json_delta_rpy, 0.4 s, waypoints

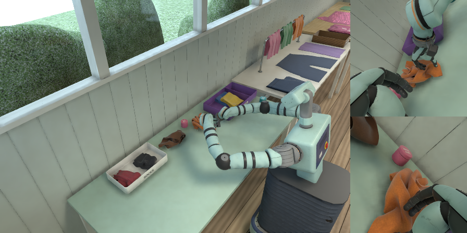R 693 3 40, 5 0 -100, 99 -10 5, 39, tips 13 14 104, 18 65 105, 3 65 105. L 625 181 162, 6 -7 -100, -65 76 -9, 48, tips 12 -9 104, 18 -70 105, 3 -69 105. Base. Camera -122 1302 1267, 54 -60 -59, -76 -64 -5

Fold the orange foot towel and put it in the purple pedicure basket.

{"right": {"position": {"x": -2.9, "y": 0.7, "z": -18.1}, "rotation": {"roll": 0.1, "pitch": 0.0, "yaw": 0.0}, "grip": 0.34, "thumb": {"thumb_x": 0.1, "thumb_y": 4.2, "thumb_z": 0.0}, "index": {"index_x": 0.0, "index_y": -3.6, "index_z": 0.0}, "middle": {"middle_x": 0.0, "middle_y": -2.4, "middle_z": 0.0}}, "left": {"position": {"x": 0.1, "y": -0.1, "z": 0.1}, "thumb": {"thumb_x": 0.1, "thumb_y": 0.2, "thumb_z": 0.0}, "index": {"index_x": 0.0, "index_y": -0.3, "index_z": -0.2}, "middle": {"middle_x": 0.0, "middle_y": 0.2, "middle_z": 0.0}}, "base": {"forward": -0.2, "left": 0.2, "turn_left": 0.0}}
